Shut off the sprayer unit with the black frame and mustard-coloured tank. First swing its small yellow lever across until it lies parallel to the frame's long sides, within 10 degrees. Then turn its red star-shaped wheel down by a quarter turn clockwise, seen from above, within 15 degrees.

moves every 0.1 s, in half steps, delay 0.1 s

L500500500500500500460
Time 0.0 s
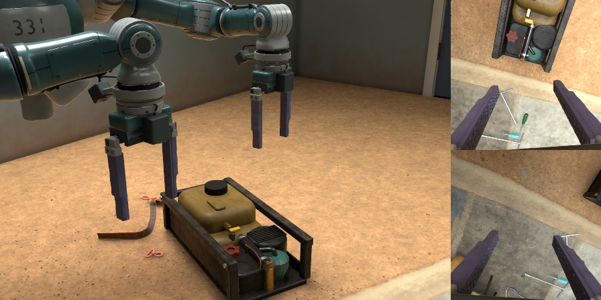C520 R471582411500600500567500574080e419527391 L522583485500600500567500574080e489527529

L495510507500492500460
L489526517500478500460
L479548532500462500500
L472564545500452500460
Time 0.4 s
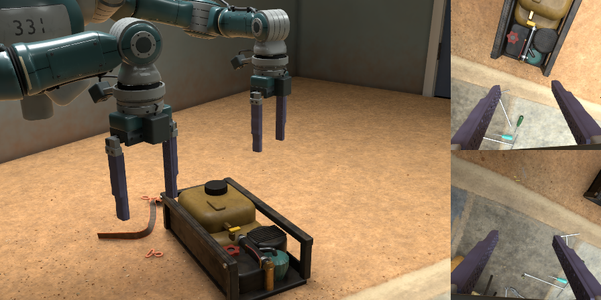C520 R471581411500600500567500574080e419527391 L521587488500600500558500581070e488526531

L467576551500448500460
L465580551500448500467
L466582549500450500500
L468584548500450500500
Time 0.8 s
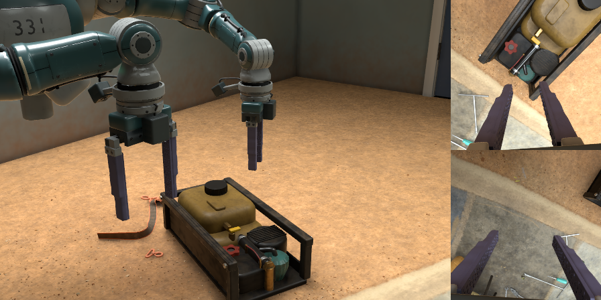C520 R471582411500600500567500574080e419527391 L514603498500600500525500597034e484521538

L472586545500450500500
L473590541500448500500
L476592534500446500500
L480592529500446500500
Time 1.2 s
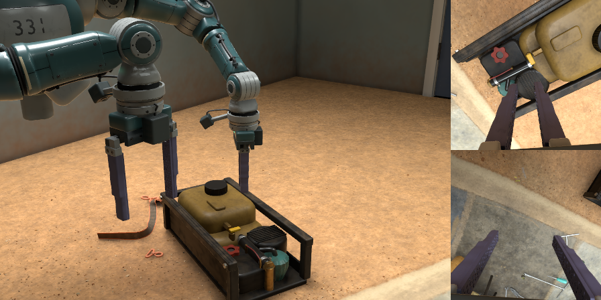C520 R471582411500600500567500574080e419527391 L508622507500600500488500599024e481524539

L486580520500452500500
L494562510501462498500
L499536504501478498500
hold
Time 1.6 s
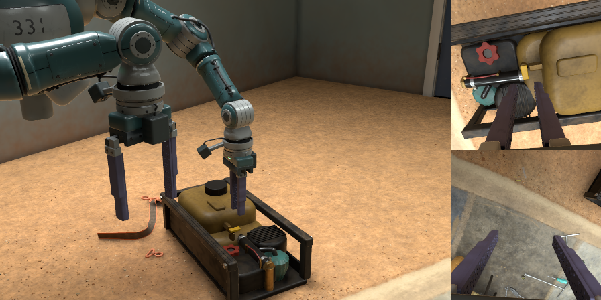C520 R471582411500600500567500574080e419527391 L506637511500600500458500591024e478536537

L502502501500498500500
hold
hold
L501504498
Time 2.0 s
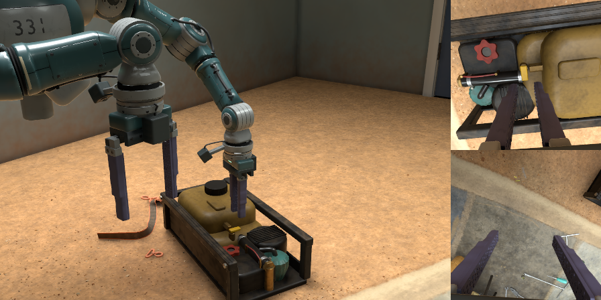C520 R471582411500600500567500574080e419527391 L506638511499600500456499590024e477538537

L501522498501498498500
L501540496501496498500
L501544498500496500500
L499540497
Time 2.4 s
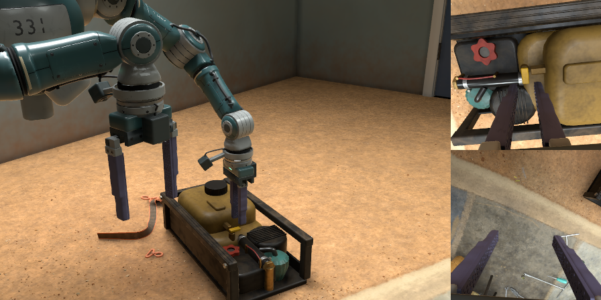C520 R471582411500600500567500574080e419527391 L506643511500600500454500589024e476542535

L500528500
L502516501
hold
hold
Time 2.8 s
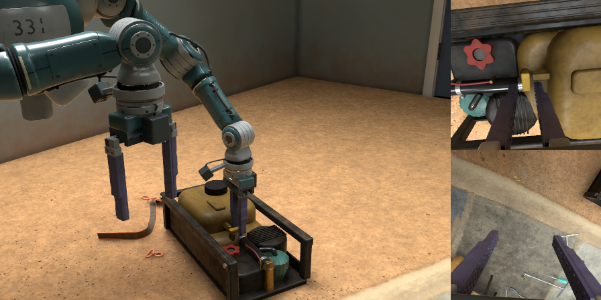C520 R471582411500600500567500574080e419527391 L506648510500600500454500589024e475547531

hold
L500500500500500500484
hold
L500502500
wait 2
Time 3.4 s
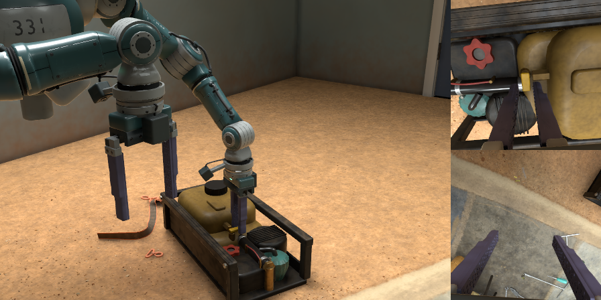C520 R471582411500600500567500574080e419527391 L506648511500600500454500589016e475547531

hold
hold
L501500498500500500496
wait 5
L501500496
hold
hold
L502500494500512500500
L503500493500526500500
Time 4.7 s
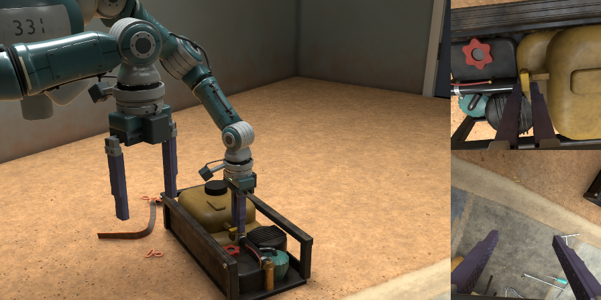C520 R470582412500600500567500574080e419527391 L506649511500600500454500589012e475548530

L502500490498540499500
L503500488498550499500
L503500486500556500500
L501500486500558500500
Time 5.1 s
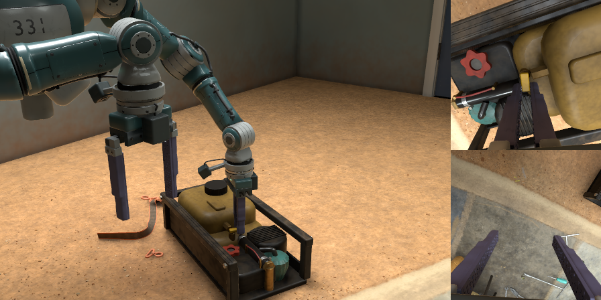C520 R471582411500600500567500574080e419527391 L506649510500600500479500598012e475548530

L501500486500556500500
L500500485498556499500
L500500485498556499500
L498500484500558500500
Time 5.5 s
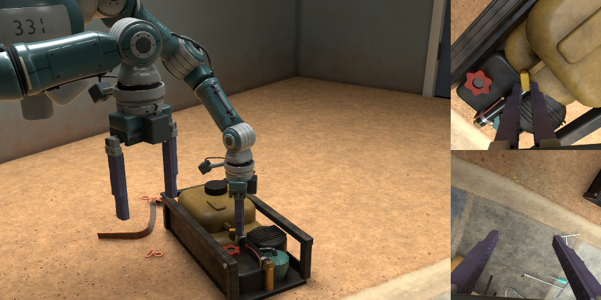C520 R471582412500600500567500574080e419527391 L506649507500600500524500597012e476547529

L498500484500558500500
L495500485498556499500
L495500485498556499500
L493500484498556499500
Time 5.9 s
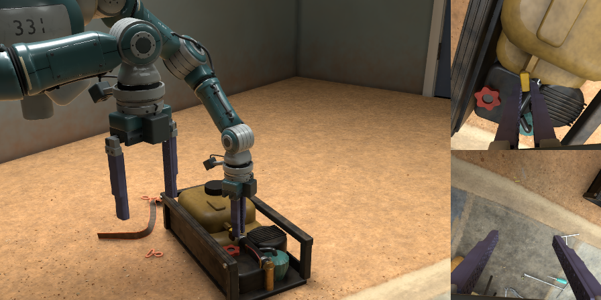C520 R471582412500600500567500574080e419527391 L506649506500600501557500582012e477547528

L494500487500552500500
L494500487500544500500
L496500490500532500500
L496500490498522499512
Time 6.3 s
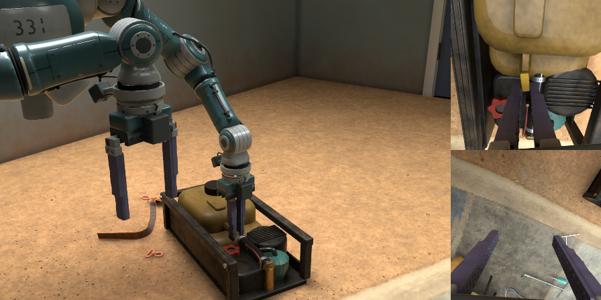C520 R471582412500600500567500574080e419527391 L505649505500600501583499556012e477547528

L497500490498512499500
hold
L498500493499502502500
hold
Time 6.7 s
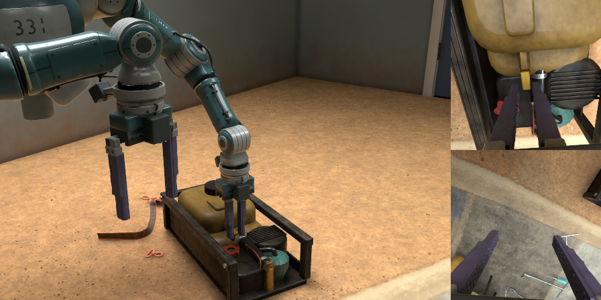C520 R471582411500600500567500574080e419527391 L504649503501600500588500547023e477546528

L501500503500500500500
hold
hold
hold
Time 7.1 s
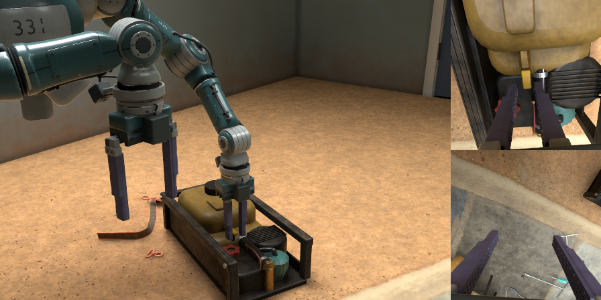C520 R471582411500600500567500574080e419527391 L504649503500600500588500547024e478547528

hold
L497480497500504500500
L497462492500510500522
L497460486500528500500
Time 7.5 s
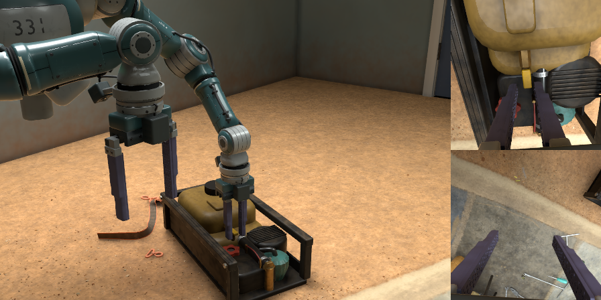C520 R471582411500600500567500574080e419527391 L504647503500600500589500546024e478545529

L496472477500546500500
L493484469500556500500
L492492467500558500500
L490502470500558500500
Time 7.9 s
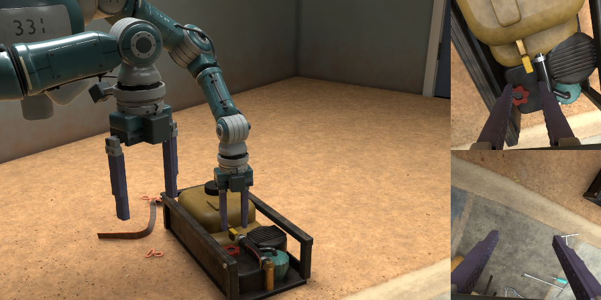C520 R471582411500600500567500574080e419527391 L503641499501600500598499519040e480542531

L493506474500558500500e509506482
L496510483500552500500
L497510490500542500500
L499508497500524500500
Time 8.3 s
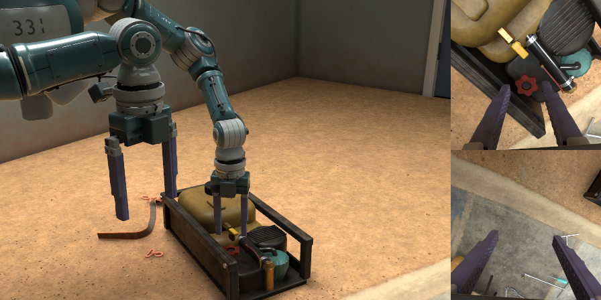C520 R471582411500600500567500574080e419527391 L501642493500600500598500479046e481543528

hold
hold
L500500500
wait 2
L499522502
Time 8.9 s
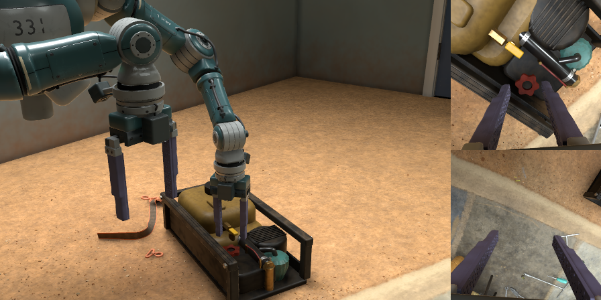C520 R471582411500600500567500574080e419527391 L501643493500600500595500468046e481543527

L501540503
L499542502
L500530500
L500522500
